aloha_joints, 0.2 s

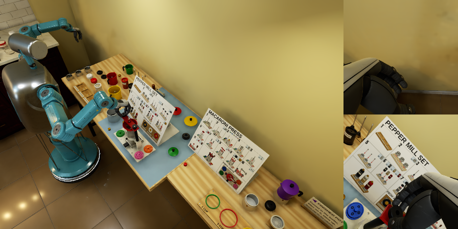R joints 119 103 -77 95 95 -86 -11, 375 -584 235, -1 -1 -100, 100 7 -1, 20, tips 13 26 125, 24 60 125, 6 62 125. L joints 139 70 -119 98 69 -82 68, 539 477 206, 0 0 -100, -75 -66 -1, 33, tips 15 -23 124, 24 -71 125, 6 -71 125. Torso joints 254. Base. Camera 50 -1442 1199, 42 52 -75, 77 -63 0
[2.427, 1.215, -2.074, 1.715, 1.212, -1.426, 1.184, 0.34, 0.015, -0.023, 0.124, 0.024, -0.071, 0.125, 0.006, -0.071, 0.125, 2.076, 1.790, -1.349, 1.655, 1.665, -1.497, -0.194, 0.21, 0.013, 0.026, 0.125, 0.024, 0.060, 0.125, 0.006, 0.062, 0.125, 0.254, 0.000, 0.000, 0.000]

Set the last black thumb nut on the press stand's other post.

[2.426, 1.215, -2.074, 1.715, 1.212, -1.426, 1.184, 0.34, 0.015, -0.023, 0.124, 0.023, -0.070, 0.125, 0.006, -0.071, 0.125, 2.090, 1.799, -1.361, 1.680, 1.635, -1.491, -0.127, 0.05, 0.014, 0.037, 0.122, 0.023, 0.057, 0.124, 0.006, 0.055, 0.123, 0.254, 0.000, 0.000, 0.000]
